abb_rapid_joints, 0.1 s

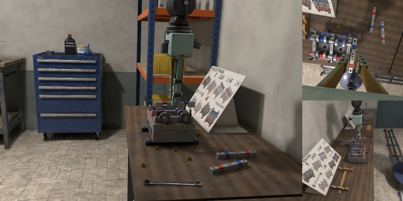R joints 84 44 104 -2 32 6, 109 -765 196, -2 0 -100, -100 -3 2, 15. Torso joints 224. Base. Camera -879 -543 427, 96 -13 -23, -12 -99 3
MoveAbsJ [83.7,43.9,104.1,-1.7,32.3,6.1], vmax, fine, tool0;
g_MoveTo 15.1;
Set_torso [224.2];
Set_base [0.0,0.0,0.0];

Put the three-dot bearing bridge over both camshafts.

MoveAbsJ [82.7,44.2,103.5,0.0,32.4,6.5], vmax, fine, tool0;
g_MoveTo 0.0;
Set_base [0.0,-0.1,0.0];
